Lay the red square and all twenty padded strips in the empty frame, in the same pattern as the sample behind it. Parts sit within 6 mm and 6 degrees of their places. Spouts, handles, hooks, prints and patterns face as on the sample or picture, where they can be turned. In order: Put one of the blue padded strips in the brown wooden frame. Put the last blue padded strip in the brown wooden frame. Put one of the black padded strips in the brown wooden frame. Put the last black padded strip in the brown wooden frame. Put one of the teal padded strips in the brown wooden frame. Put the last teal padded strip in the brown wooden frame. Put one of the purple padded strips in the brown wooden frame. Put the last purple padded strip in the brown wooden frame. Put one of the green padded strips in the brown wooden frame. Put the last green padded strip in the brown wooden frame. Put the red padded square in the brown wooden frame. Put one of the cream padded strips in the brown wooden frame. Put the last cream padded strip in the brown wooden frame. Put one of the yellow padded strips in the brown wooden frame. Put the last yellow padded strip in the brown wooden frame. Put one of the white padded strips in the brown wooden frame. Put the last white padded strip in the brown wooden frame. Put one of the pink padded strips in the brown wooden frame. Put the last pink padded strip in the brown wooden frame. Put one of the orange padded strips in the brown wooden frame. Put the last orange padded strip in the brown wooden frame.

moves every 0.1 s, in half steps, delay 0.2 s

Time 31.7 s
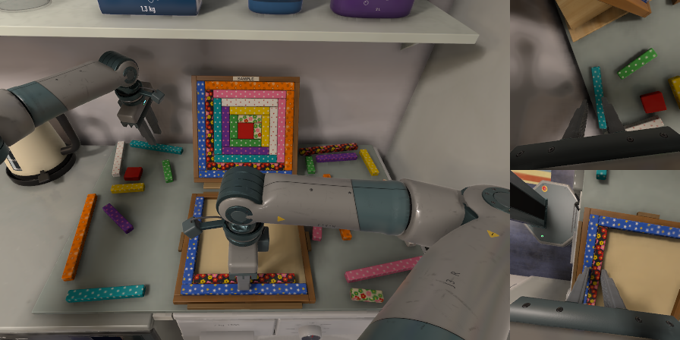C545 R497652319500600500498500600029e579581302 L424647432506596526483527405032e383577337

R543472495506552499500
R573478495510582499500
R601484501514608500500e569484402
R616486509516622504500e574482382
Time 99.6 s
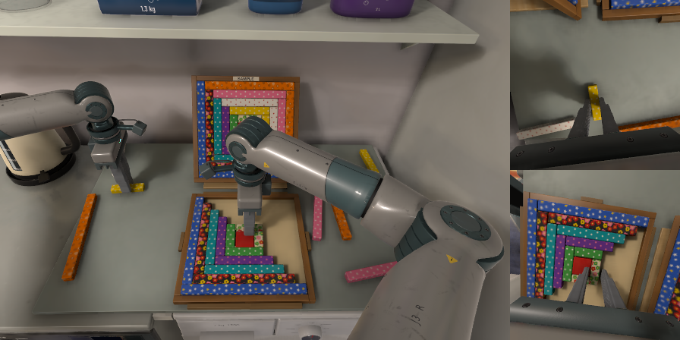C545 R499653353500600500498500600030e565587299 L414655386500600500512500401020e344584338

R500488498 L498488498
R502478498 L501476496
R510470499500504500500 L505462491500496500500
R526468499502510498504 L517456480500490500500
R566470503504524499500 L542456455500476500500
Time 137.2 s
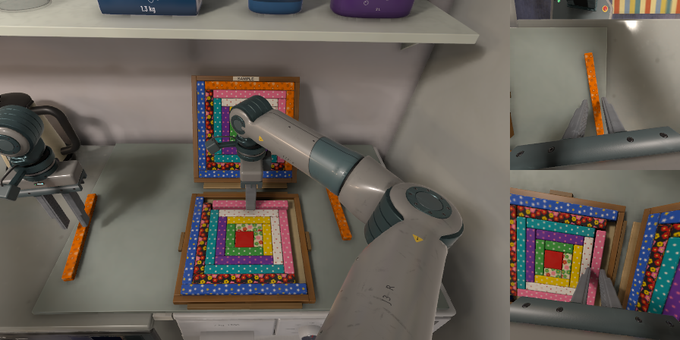C545 R499652370501600500498500600021e556586306 L398648349500600500401500483032e316579325

R499500496500500500508
hold
hold
R500496498
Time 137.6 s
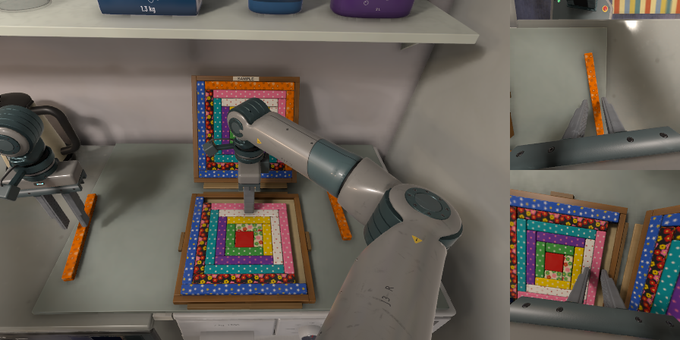C545 R499653369501600500498500600029e556586306 L398648349500600500401500483032e316579325

R500488498
R500478498500502500500
R508470499500506500500
R522466499500516500504
R556466501500540500500
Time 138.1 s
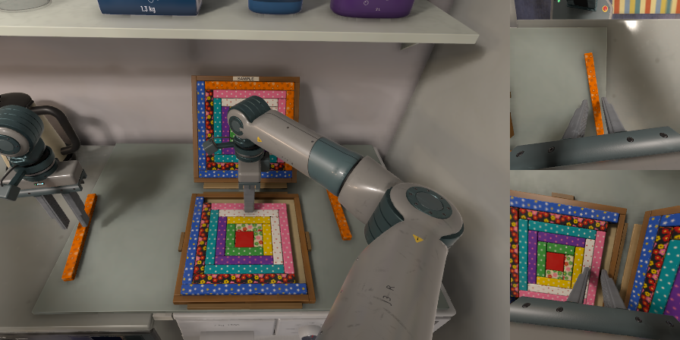C545 R499650369501600500499500600029e556585306 L398648349500600500401500483032e316579325

R590470504500566500500
R622476506500590500500
R640482506500604500500
R650488507500610500500
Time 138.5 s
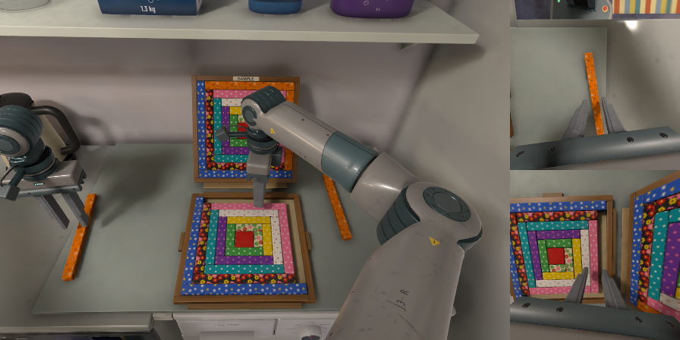C545 R510646370500600500528500596033e562583302 L398648349500600500401500483032e316579325

R654494508502614500500
R654502510500614500500
R650508509500612498500
R636512510500602498500
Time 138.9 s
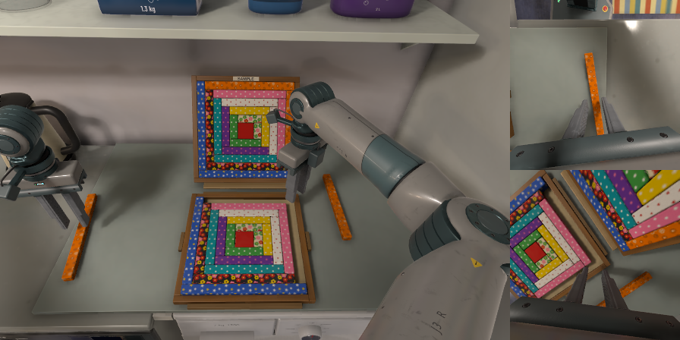C545 R535645373500600500578501562033e570582295 L398648349500600500401500483032e316579325

R618514509500588498500
R584510507502564498500
R554506503502540498500
hold
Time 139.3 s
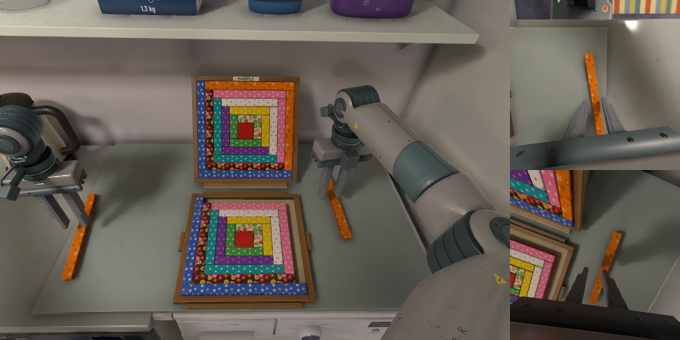C545 R555647375499600499599501515033e573583291 L398648349500600500401500483032e316579325

R510500499500508498500
hold
hold
hold
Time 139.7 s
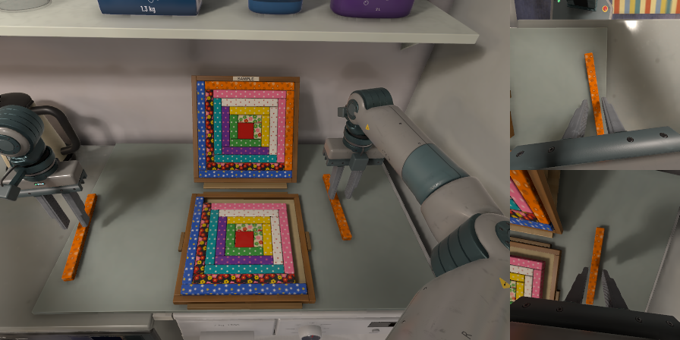C545 R558648375500600500600500506033e574583291 L398647349500600500401500483032e316579325

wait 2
R496510498
R496522498500498500500
R496534498
R496534498502498500500
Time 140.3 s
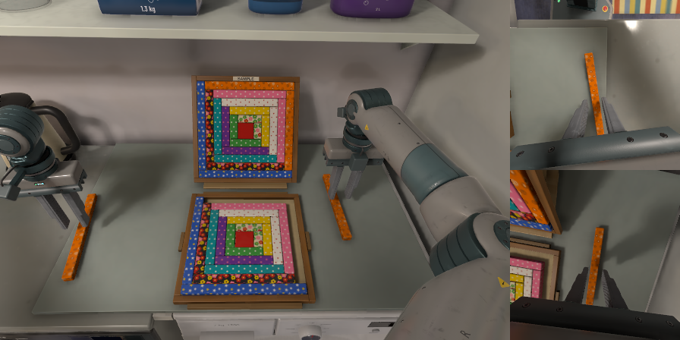C545 R558649375500600500600500506033e573584291 L398647349500600500401500483032e316579325

R498528498502498500500
R498520498
hold
R498506498500500500477
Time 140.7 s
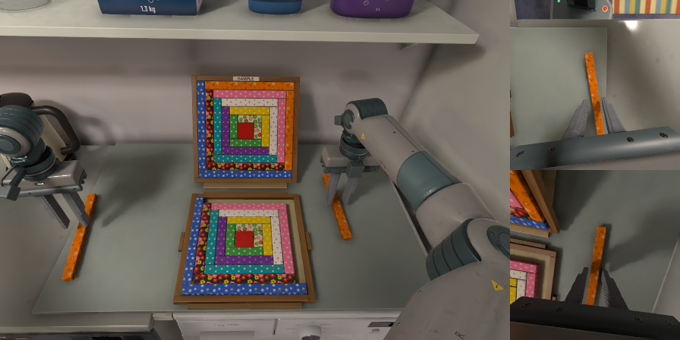C545 R558654375500600500600500508033e573586291 L398648349500600500401500483032e316579325

hold
hold
hold
R498498498
R498488498
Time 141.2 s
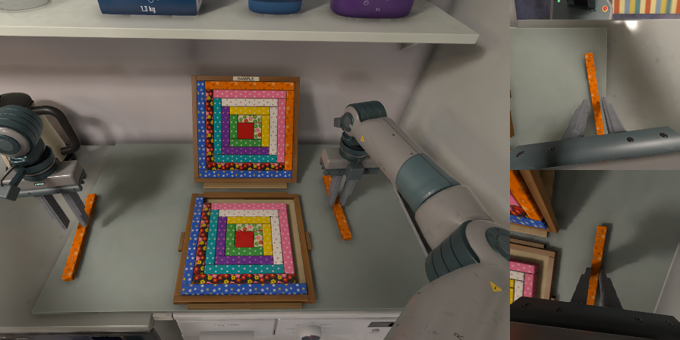C545 R558655375500600500600500508021e573586291 L398647349500600500401500483032e316579325

R498476498e497484508
R498462498
R495456493500498500500
R490458487500496500500
R486466480500492500500
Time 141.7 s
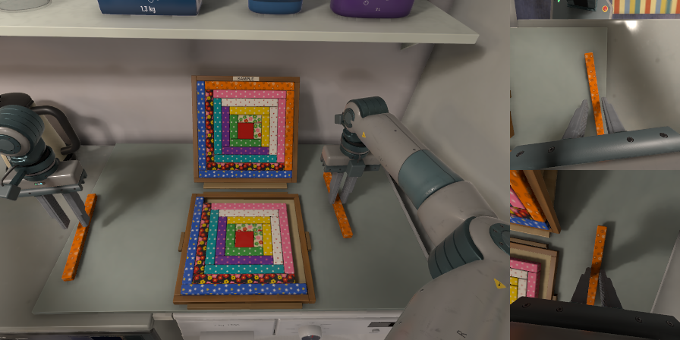C545 R558651375500600500600500508021e574583291 L398647349500600500401500483032e316579325

R481474475500486500500
R479482473500480500500
R476486471500474500500
R474490470500470500500
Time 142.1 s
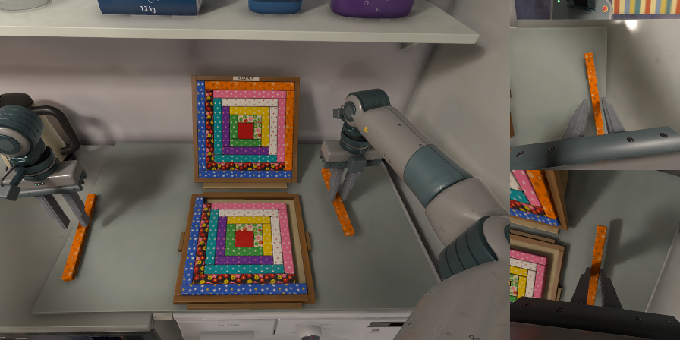C545 R555646372500600500599500514021e576582288 L398648349500600500401500483032e316579325

R474492470500464500500
R474494470498460500500
R474494470498454502500
R473494472498448502500
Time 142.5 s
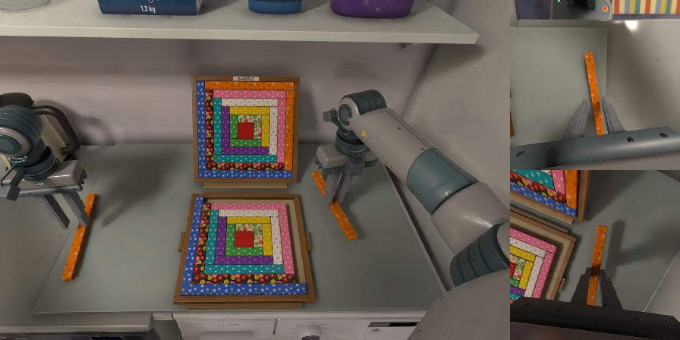C545 R551645367500600500595499532021e578582286 L398647349500600500401500483032e316579325

R473496472500444502500
R473496472500438500500
R473496472500434500500
R473496472500428500500
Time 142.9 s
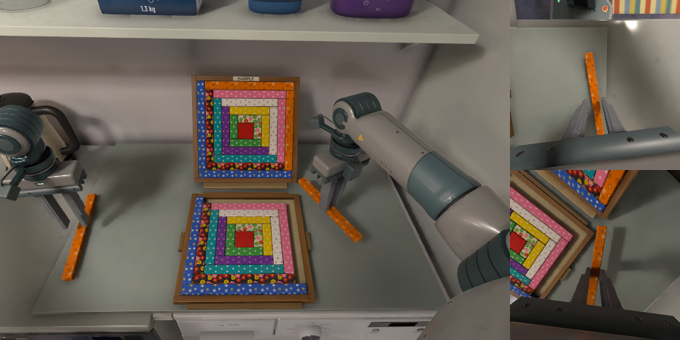C545 R547645363500600500581500559021e579581284 L398648349500600500401500483032e316579325

R471496472500422500500
R471498474500418502500
R471498474500412502500
R471500474500408502500
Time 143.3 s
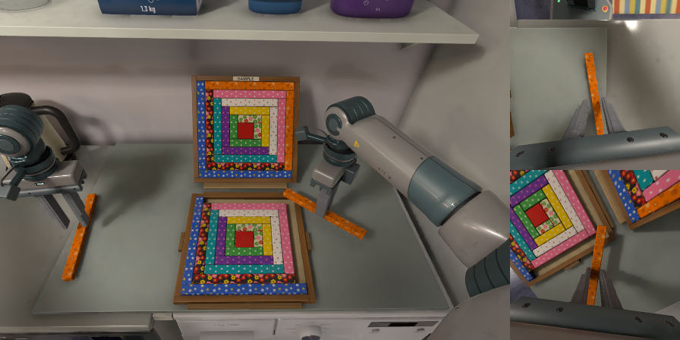C545 R543645359500600500550500587021e581581282 L398648349500600500401500483032e316579325

R471500474500402500500
R471500474500396500500
R471500474500390500500
R471502474500386500500e500494502
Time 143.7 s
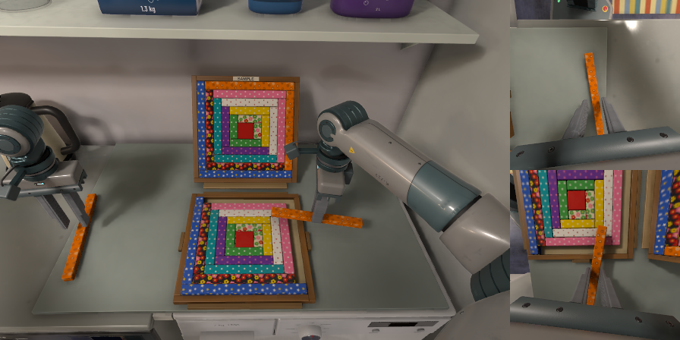C545 R539645356500600500507500600021e581581281 L398648349500600500401500483032e316579325

R469502474500380500500
R469502476500376500500
R469502476500370500500
R471504476500368500500
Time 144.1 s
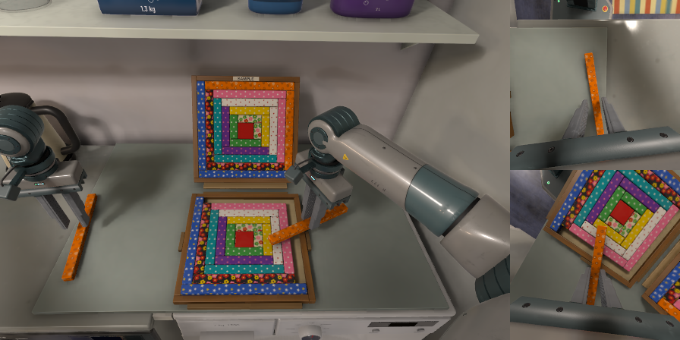C545 R535646352500600500446500584021e582581280 L398648349500600500401500483032e316579325

R473504478500374500500
R476502481500390500500
R483502488500418500500
R489500491500448500500
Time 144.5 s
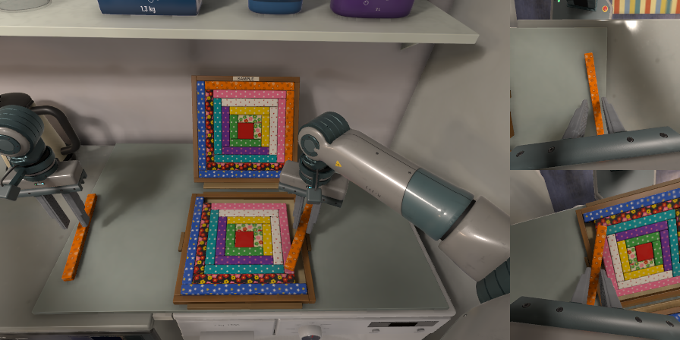C545 R530647348500600500402500521021e582581280 L398647349500600500401500483032e316579325

R495500495500472500500
R497498496
hold
hold
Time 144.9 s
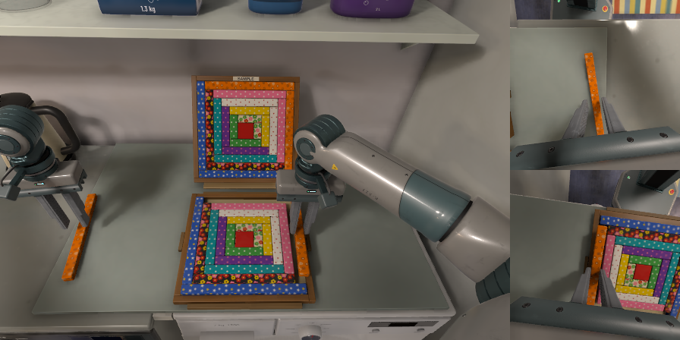C545 R529647347500600500400500498021e582581280 L398648349500600500401500483032e316579325

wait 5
R498508498
R498516498
R498522498
R497518496
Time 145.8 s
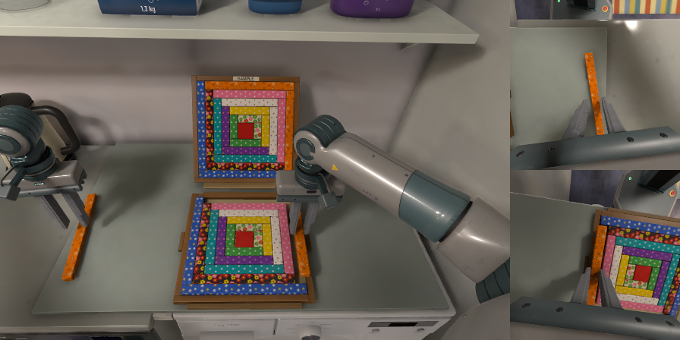C545 R529647347500600500400500498021e582581280 L398647349500600500401500483032e316579325

R491512491
R486506484 L500500498
R488504486 L498512498
L498524498
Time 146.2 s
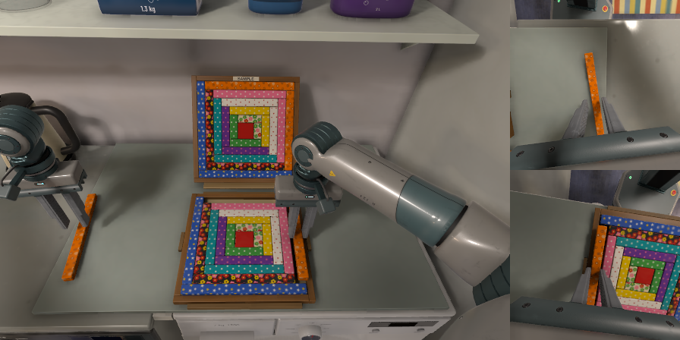C545 R528651346500600500400500498021e582583280 L398648349500600500401500483032e316579325

R497506496 L498534498
R501510496 L498534498
L499528496
R501506496 L500520498
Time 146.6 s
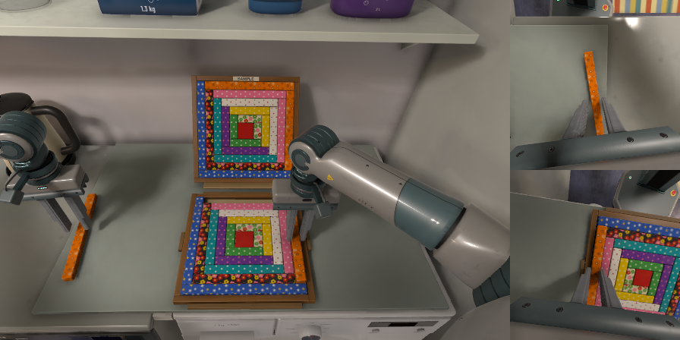C545 R527652345500600500400500497021e582583280 L398652349500600500401500483032e316581325

L501512496
R499500496500500500510 L500506498500500500477
R499498496500500500508
hold
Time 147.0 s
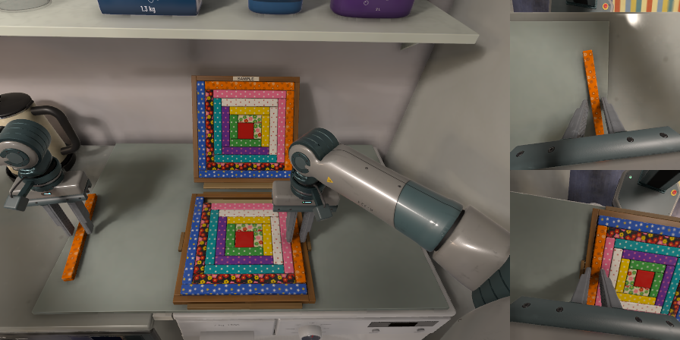C545 R527653345500600500400500498021e582584280 L398655349500600500401500483032e316583325

L498500498
R500494500 L498498498
R500482500 L498488498
R500464500e497478510 L500476498
R504450497 L510464501500496500500
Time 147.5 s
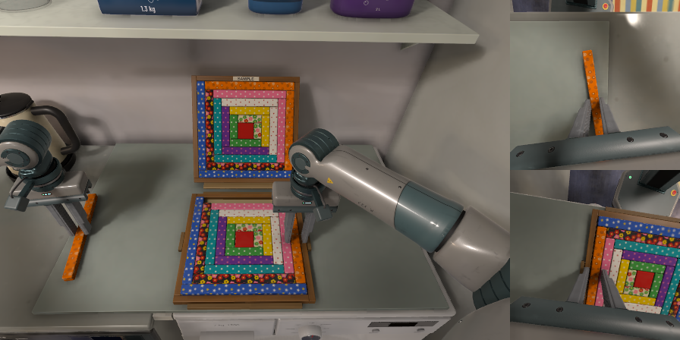C545 R527653345500600500400500498029e582583280 L398655349500600500401500483020e316583325

R515442492500500500540 L524456503500490500500
R537440481500500500540 L559456514500476502500
R562440472500500500521 L594460522500462502500
R583444464 L631470531500450502500e625490563
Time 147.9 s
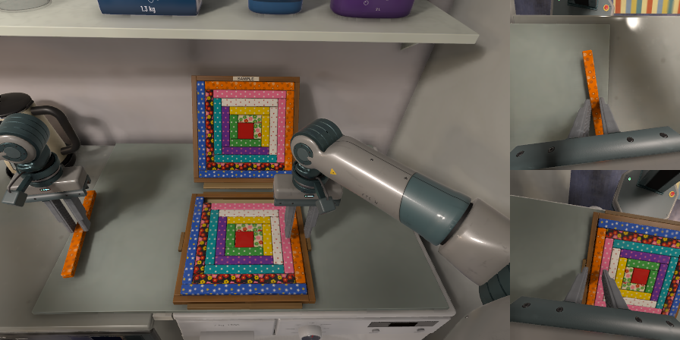C545 R528646345500600500400500498049e583580279 L399651349500600500402500482020e317581326

R594452460 L651476536502442500500e645494561
R590462459 L662482539502438500500e660492557
R579470464 L665486537502436498500
R556482473 L664492539502434498500
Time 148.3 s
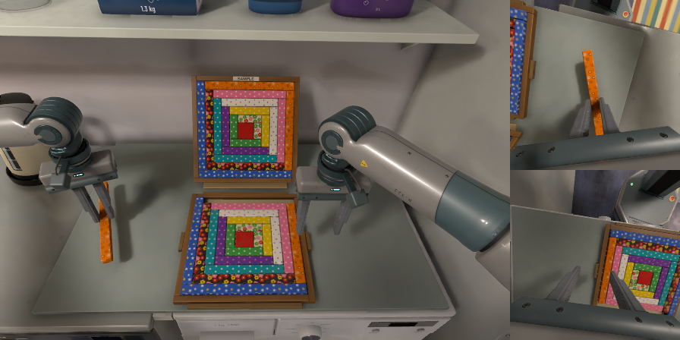C545 R541637340500600500400500498070e590574267 L420645355499600499411499455020e340579337

R535488482 L662494539502434498500
R515494490 L662498541502434498500
L662500539502434498500
L664502539502434498500
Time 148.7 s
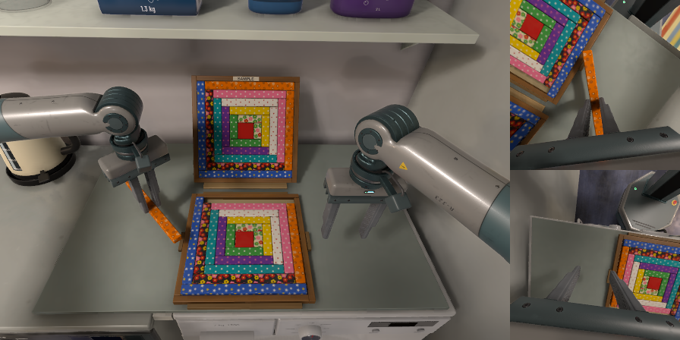C545 R550634336499600500400500498070e593573261 L446644362499600499433499426020e367579343

L664504539502434498500e682498479
L660506541502436500500e688494464
L656508540504438501500e694488449
L639508536504444501500
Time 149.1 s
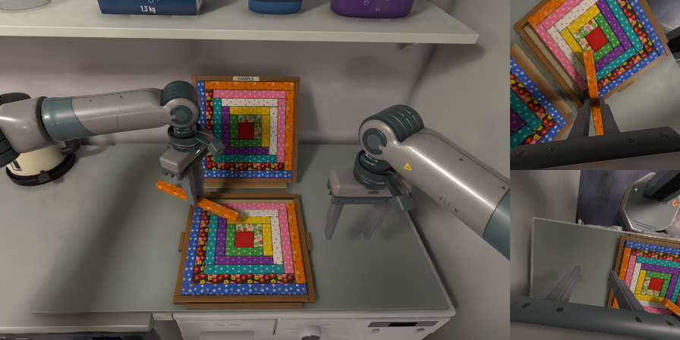C545 R551634336500600500400500498070e593573261 L469644368500600498459498409020e388579342

L621508532504450499500
L590506524504462499500
L557504513504476499500
L527502508504486499500
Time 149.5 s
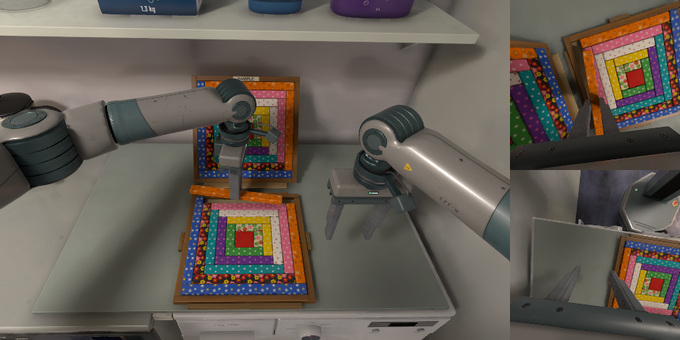C545 R551634336500600500400500498070e593573261 L493646374499600498491498400020e418577334

hold
hold
L496498498
hold
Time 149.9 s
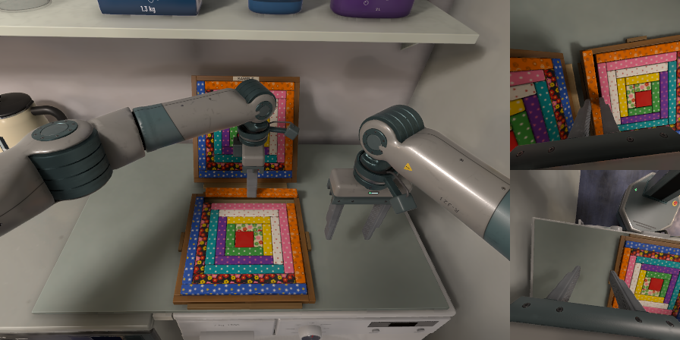C545 R551634336500600500400500498070e593573262 L501647377500600500502500400020e430577328

hold
hold
hold
hold
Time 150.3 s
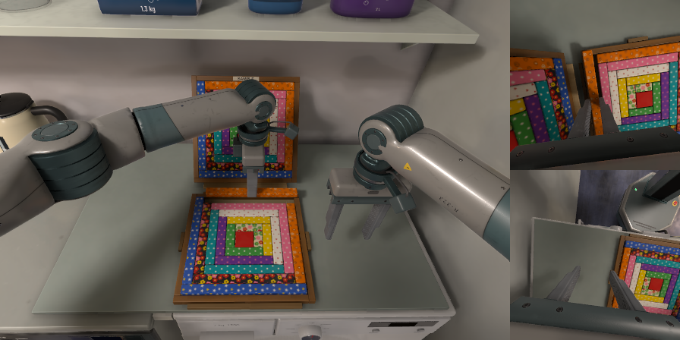C545 R551634336500600500400500498070e593573261 L501647377500600500502500400020e430577328

hold
hold
L495496495
R496496498 L493496495
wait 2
R496498499
hold
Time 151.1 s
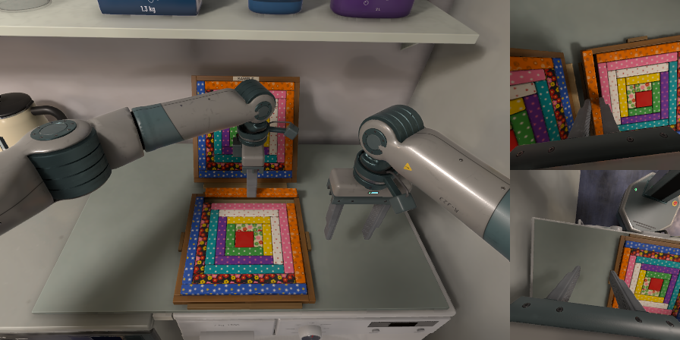C545 R551634336500600500400500498070e593573261 L500647377500600500502500400020e429577329

hold
L497508496
L497516494500502500500
L497520494
L495518493
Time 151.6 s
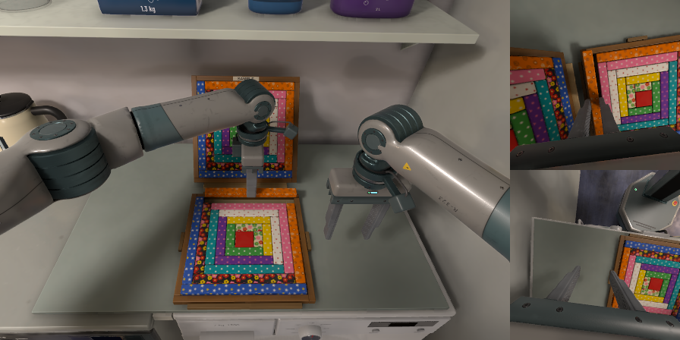C545 R551634336500600500400500498070e593573262 L500647377500600500502500400020e429578328

L489510491
L484506486
L484502486
L487502488
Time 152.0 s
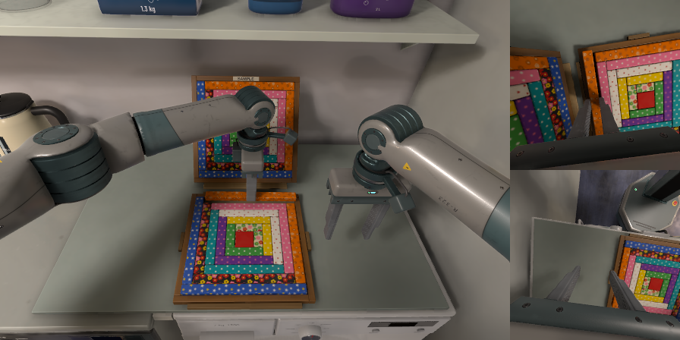C545 R551634336500600500400500498070e593573262 L500651376500600500502500400020e427579329

L493506495
L494510497
hold
L494506497
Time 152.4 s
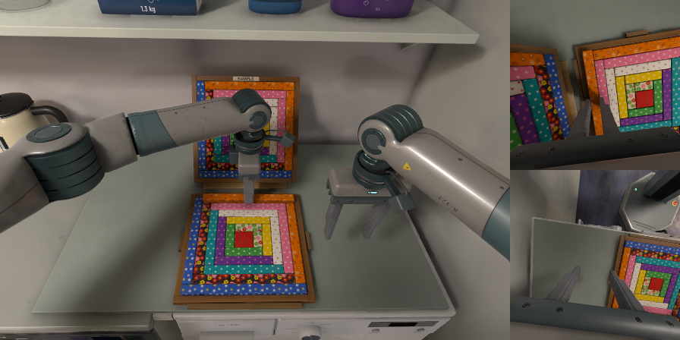C545 R551634336500600500400500498070e593573262 L499651375500600500502500400020e425580330

hold
L494500497500500500510
L494498497500500500508
hold
